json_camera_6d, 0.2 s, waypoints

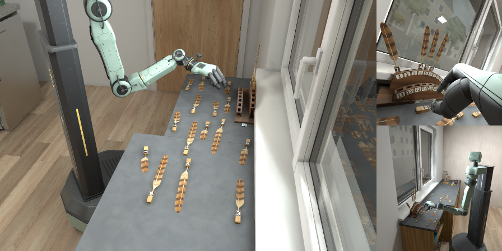R 166 -204 1688, 59 76 27, 50 -7 -86, 16, tips 20 32 149, 20 81 150, 8 53 90, -13 49 80. Base. Camera 1643, 1 -82 -57
{"arm": {"position": [0.166, -0.204, 1.688], "rotation": [0.637, -0.645, 0.423, 0.498, -0.075, -0.864], "gripper": 0.016, "thumb": [0.020, 0.032, 0.149], "index": [0.020, 0.081, 0.150], "middle": [0.008, 0.053, 0.090], "ring": [-0.013, 0.049, 0.080]}, "base": [0.000, 0.000, 0.000]}

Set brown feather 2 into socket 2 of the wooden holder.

{"arm": {"position": [0.141, -0.190, 1.676], "rotation": [0.615, -0.537, 0.578, 0.647, -0.076, -0.759], "gripper": 0.015, "thumb": [0.020, 0.032, 0.148], "index": [0.020, 0.080, 0.150], "middle": [0.008, 0.053, 0.090], "ring": [-0.013, 0.049, 0.079]}, "base": [0.000, 0.000, 0.000]}
